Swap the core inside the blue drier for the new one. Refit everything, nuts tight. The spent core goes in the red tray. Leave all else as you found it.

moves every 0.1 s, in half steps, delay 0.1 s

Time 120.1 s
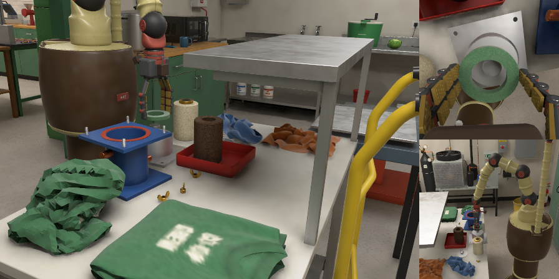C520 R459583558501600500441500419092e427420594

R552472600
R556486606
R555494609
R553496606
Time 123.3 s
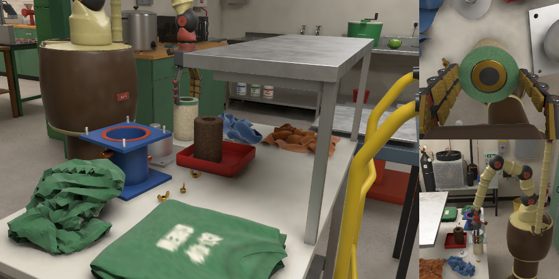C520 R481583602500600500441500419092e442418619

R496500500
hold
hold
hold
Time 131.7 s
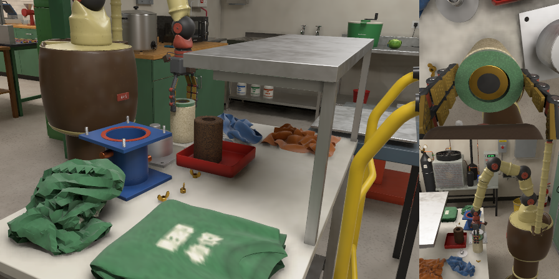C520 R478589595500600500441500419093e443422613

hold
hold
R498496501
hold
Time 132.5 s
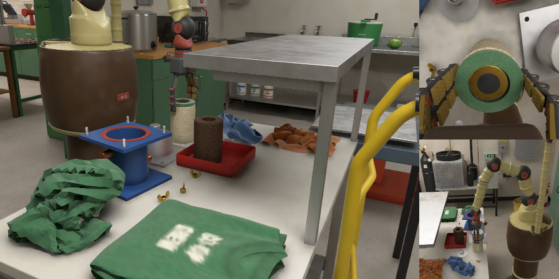C520 R478589595499600499441499419093e443422613

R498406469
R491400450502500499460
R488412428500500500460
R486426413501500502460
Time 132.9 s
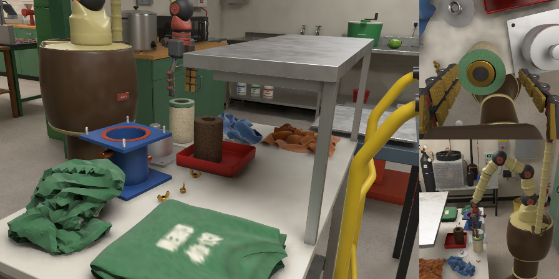C520 R477571588501600500441500419094e433412615

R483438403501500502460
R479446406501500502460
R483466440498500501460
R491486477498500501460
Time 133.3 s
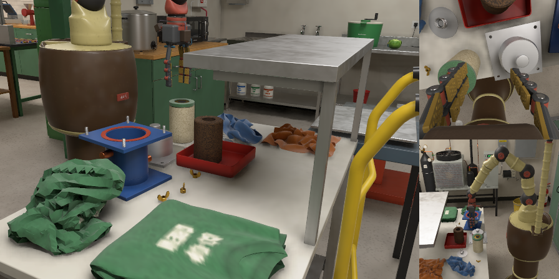C520 R474559569501600501441501419065e425407610

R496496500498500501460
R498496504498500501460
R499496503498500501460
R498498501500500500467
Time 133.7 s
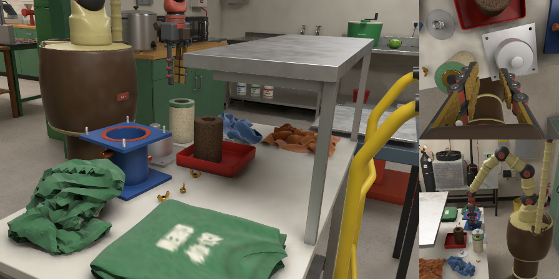C520 R474558568500600500441500419029e424406610

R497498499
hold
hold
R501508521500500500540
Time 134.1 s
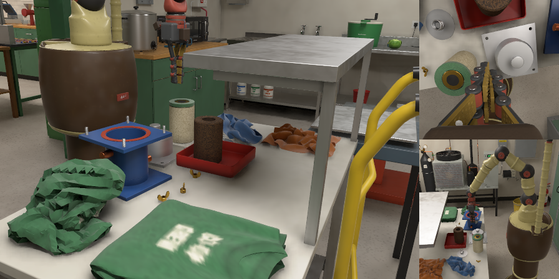C520 R474559568500600500441500419000e424406610

R505522544500500500540
R509538571500500500540
R513544585500500500540
R511544586500500500540
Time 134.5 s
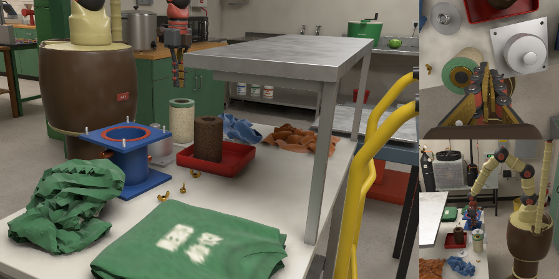C520 R475563576500600500441500419000e427408612

R508538577499500498540
R506528557501500497540
R502520538502500499540
R498508517502500499540
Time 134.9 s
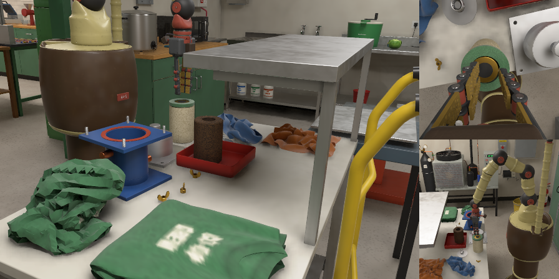C520 R478573593500600499441499419036e433411617

R499500505502500499540
R497496499502500499540
R497498499500500500540
R498498501500500500540
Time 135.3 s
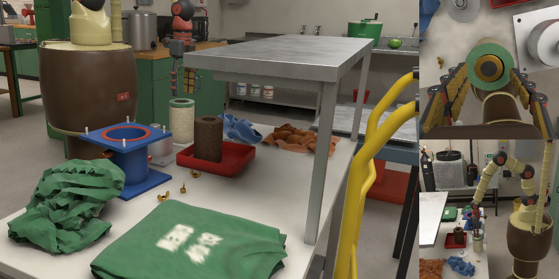C520 R478573594500600500441500419072e434412618

R498498501500500500536
R497496499
hold
hold
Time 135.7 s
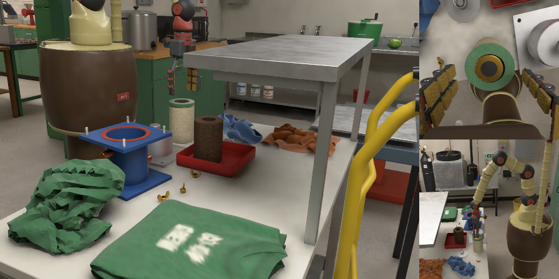C520 R478574594499600500441500419107e434412618

hold
hold
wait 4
R497518499
R496538498
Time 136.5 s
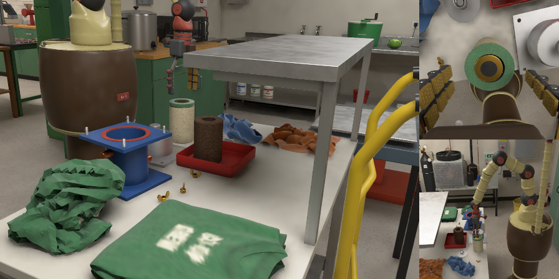C520 R478573594499600500441500419112e434412618

R495554496
R498554497
R497546499
R496534500
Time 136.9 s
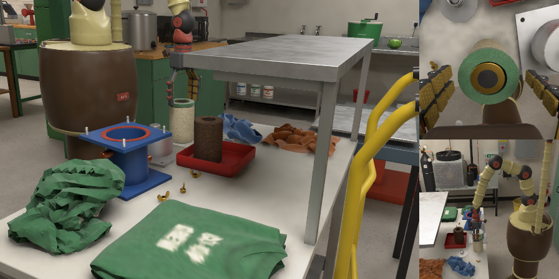C520 R478585594499600500441500419112e440419614

R497514499
R496502500
hold
R497498499499500498460
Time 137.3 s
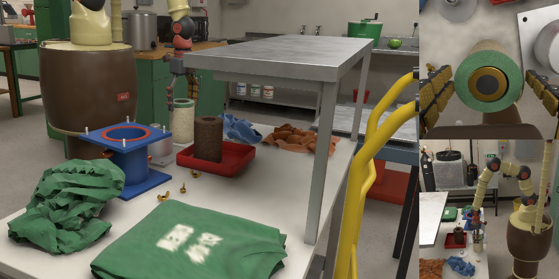C520 R478589594499600500441500419112e443422613

R497498499499500498460
R497500499500500500460
hold
hold
